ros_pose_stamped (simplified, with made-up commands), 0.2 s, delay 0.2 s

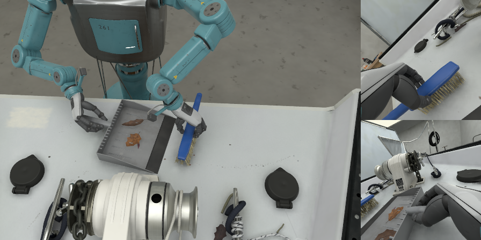R 552 -3 848, 21 84 -50, 97 -25 0, 17, tips 15 30 125, 20 61 125, 4 62 125. L 589 316 867, 0 0 -100, -21 -98 0, 31, tips 16 -22 124, 21 -68 126, 4 -69 125. Camera 1185 303 1795, -57 -2 -82, -5 100 1
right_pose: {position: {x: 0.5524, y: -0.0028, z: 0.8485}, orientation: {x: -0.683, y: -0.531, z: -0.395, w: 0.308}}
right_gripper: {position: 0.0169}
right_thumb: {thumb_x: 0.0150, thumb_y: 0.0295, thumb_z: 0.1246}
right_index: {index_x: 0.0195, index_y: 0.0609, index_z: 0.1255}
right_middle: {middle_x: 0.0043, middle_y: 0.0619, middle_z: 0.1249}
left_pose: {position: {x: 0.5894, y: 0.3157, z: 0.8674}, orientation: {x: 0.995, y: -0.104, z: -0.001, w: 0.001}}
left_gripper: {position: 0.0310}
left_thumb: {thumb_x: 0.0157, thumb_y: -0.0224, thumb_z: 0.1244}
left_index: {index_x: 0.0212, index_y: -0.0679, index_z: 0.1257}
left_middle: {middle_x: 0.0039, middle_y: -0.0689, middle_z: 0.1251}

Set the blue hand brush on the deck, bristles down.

right_pose: {position: {x: 0.5519, y: -0.0030, z: 0.8496}, orientation: {x: -0.685, y: -0.530, z: -0.394, w: 0.308}}
right_gripper: {position: 0.0022}
right_thumb: {thumb_x: 0.0195, thumb_y: 0.0477, thumb_z: 0.1192}
right_index: {index_x: 0.0202, index_y: 0.0487, index_z: 0.1216}
right_middle: {middle_x: 0.0045, middle_y: 0.0564, middle_z: 0.1227}
left_pose: {position: {x: 0.5898, y: 0.3158, z: 0.8608}, orientation: {x: 0.995, y: -0.104, z: 0.001, w: 0.000}}
left_gripper: {position: 0.0160}
left_thumb: {thumb_x: 0.0177, thumb_y: -0.0395, thumb_z: 0.1203}
left_index: {index_x: 0.0202, index_y: -0.0551, index_z: 0.1226}
left_middle: {middle_x: 0.0041, middle_y: -0.0642, middle_z: 0.1234}
